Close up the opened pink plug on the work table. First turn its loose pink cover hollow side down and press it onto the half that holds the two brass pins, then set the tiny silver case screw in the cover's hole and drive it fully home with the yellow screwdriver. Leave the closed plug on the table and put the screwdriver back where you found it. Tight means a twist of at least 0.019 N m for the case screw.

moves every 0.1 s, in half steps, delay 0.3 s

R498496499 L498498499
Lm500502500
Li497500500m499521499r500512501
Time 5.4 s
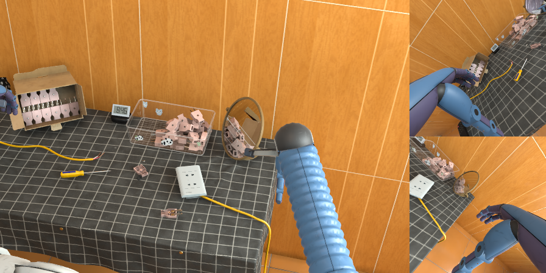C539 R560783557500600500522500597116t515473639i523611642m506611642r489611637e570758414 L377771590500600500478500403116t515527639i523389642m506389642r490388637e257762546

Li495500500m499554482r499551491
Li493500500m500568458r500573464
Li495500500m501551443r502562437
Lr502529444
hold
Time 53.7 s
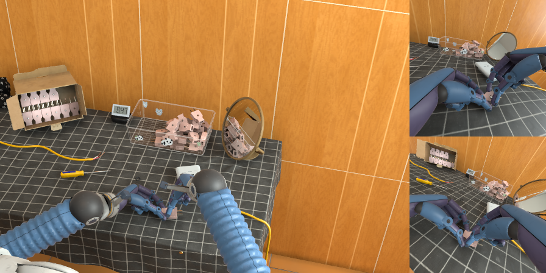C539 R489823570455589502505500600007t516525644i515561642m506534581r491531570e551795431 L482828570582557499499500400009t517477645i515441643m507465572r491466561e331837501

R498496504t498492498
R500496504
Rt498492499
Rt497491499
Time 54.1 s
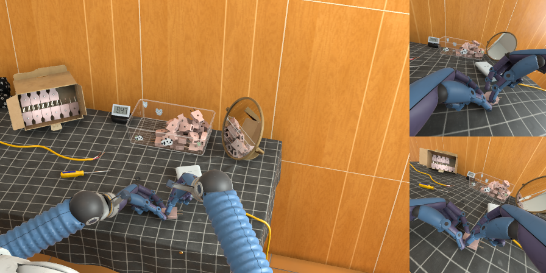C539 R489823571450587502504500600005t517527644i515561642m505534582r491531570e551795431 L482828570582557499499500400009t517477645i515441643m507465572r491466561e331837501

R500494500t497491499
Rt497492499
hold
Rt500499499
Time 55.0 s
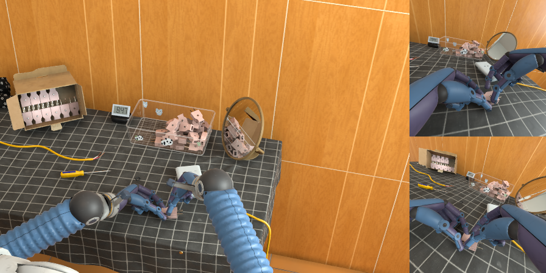C539 R489823572450587502504500600009t516523644i515561642m505534582r491531570e550795431 L482828570582557499499500400009t517477645i515441643m507465572r491466561e331837501

R495496502502500501500
hold
R497494501t498496499m501500500
R499494502
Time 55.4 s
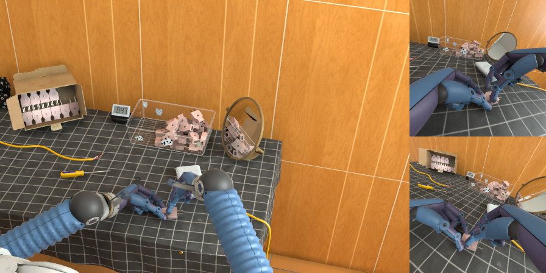C539 R489823572450587502504500600008t516525644i515561642m505534582r491531570e550796431 L482828570582557499499500400009t517477644i515441643m507465572r491466561e331837501

Rt498495499
Rt498495499
Rm500501501
Rt497496499
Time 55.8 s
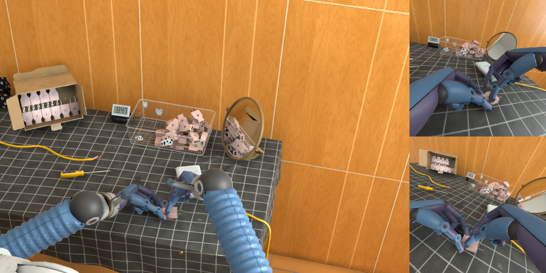C539 R488823573450587502504500600009t516524644i515561642m506534582r491531570e550796432 L482828570582557499499500400009t517477644i515441643m507465572r491466561e331837501

Rt497496499
Rt497495499
hold
hold
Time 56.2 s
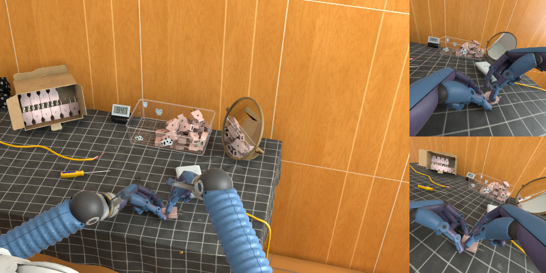C539 R489823573450587502504500600010t516523644i515561642m506534582r491531570e550796432 L482828570582557499499500400009t517477644i515441643m507465572r491466561e331837501

Rt499498498
Rt500499498m500501501
hold
hold
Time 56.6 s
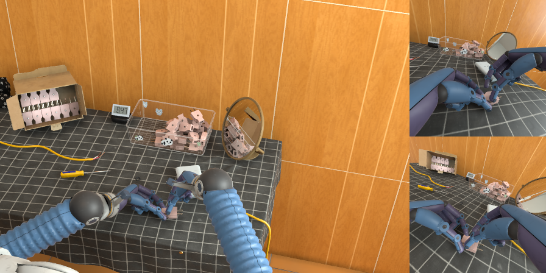C539 R489823573450587502504500600011t515522644i515561642m506534582r491531570e550796432 L482828570582557499499500400009t517477644i515441643m507465572r491466561e331837501

Rt499494498
R500494500t498493498
Rt497492498
R499494502t497491498
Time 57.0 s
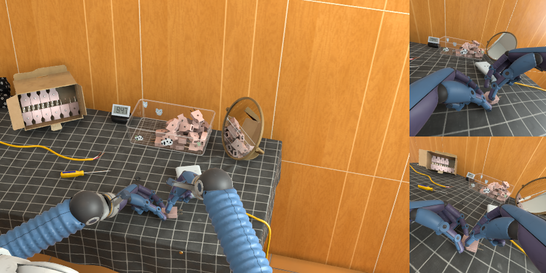C539 R489823573450587502504500600007t517526644i515561642m506535583r491531570e550796432 L482828570582557499499500400009t517477644i515441643m507465572r491466561e331837501

Rt497491498
Rt497491498
hold
Rt497492498
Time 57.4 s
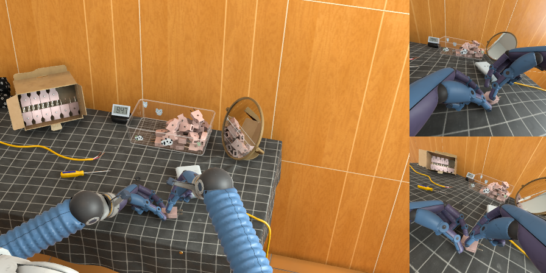C539 R489823573450587502504500600008t516525644i515561642m506535583r491531570e550796432 L482828570582557499499500400009t517477644i515441643m507465572r491466561e331837501

Rt499496498
Rt500498498
hold
R498496499498498499500
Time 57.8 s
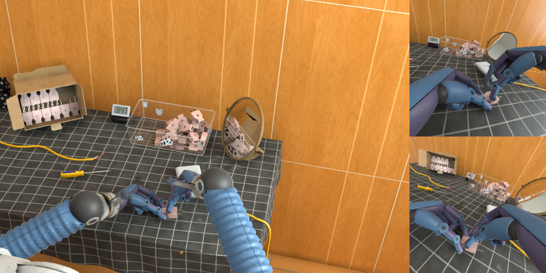C539 R489822573450587502504500600010t515522644i515561642m506535583r491531570e550796432 L482828570582557499499500400009t517477644i515441643m507465572r491466561e331837501

R500496500
Rt498493498
R499496502
Rt497492498
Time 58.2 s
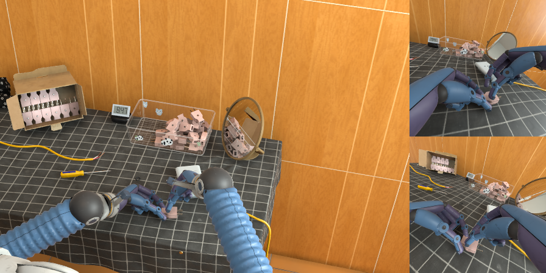C539 R489822573450587502504500600007t517526644i515561642m506535583r491531570e550796433 L482828570582557499499500400009t517477644i515441643m507465572r491466561e331837501

Rt497491498
R500496500
Rt497492498
R498496499t497492498
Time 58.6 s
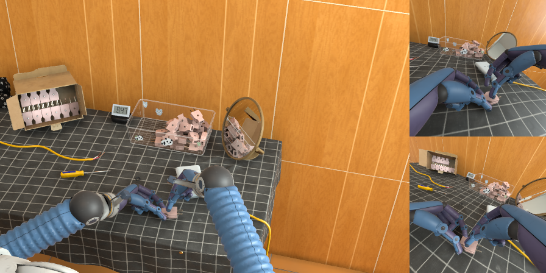C539 R489822574450587501503501600008t517525644i515561642m506535583r491531570e550796433 L482828570582557499499500400009t517477644i515441643m507465572r491466561e331837501

hold
Rt497493498
Rt497493498
hold
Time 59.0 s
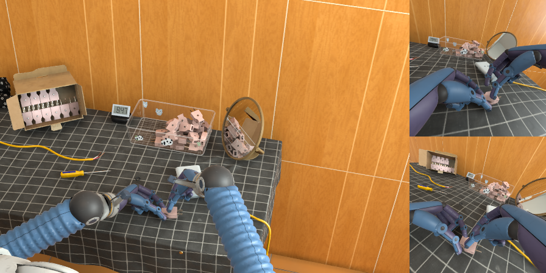C539 R489822574450587501503501600010t515522644i515561642m506535583r491531570e550795433 L482828570582557499499500400009t517477644i515441643m507465572r491466561e331837501

hold
hold
hold
hold
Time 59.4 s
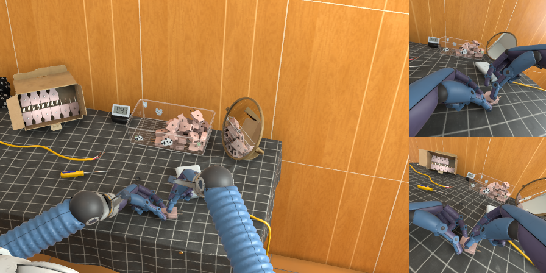C539 R489822574450587501503501600011t515522644i515561642m506534583r491531570e550796433 L482828570582557499499500400009t517477644i515441643m507465572r491466561e331837501

hold
Rm500501501
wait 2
Rt497494498m500501500r500498499
Rm500500499
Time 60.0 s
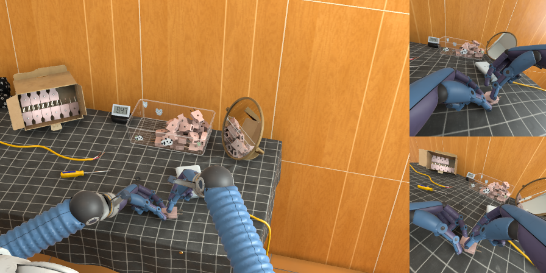C539 R489822574450587501503501600011t515522644i515561642m506534583r491531570e550796433 L482828570582557499499500400009t517477644i515441643m507465572r491466561e331837501

Rt497494499
Rr500498499
Rm500500499
Rr500498499
